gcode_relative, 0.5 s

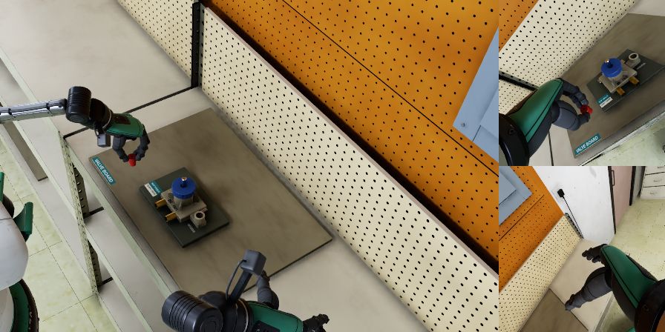R 549 -150 433, 44 70 -56, 70 -66 -28, 96, tips 15 -12 123, 21 106 124, 4 106 125, -13 107 122, -28 104 102. L 334 452 146, -1 0 -100, -96 -29 0, 14, tips 15 -32 124, 24 -60 125, 6 -61 125, -10 -42 56, -22 -42 51. Base. Camera 321 -584 1261, 20 64 -74, 98 -20 8

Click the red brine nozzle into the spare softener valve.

T2 G91 G1 X89.9 Y-72.1 Z46.8 A-0.2 B0.4 C-8.8 S0.2
T2 M100 (thumb) 0.5 -1.4 -0.8
T2 M100 (index) -0.2 1.1 -0.8
T2 M100 (ring) 0.5 -1.5 -0.7
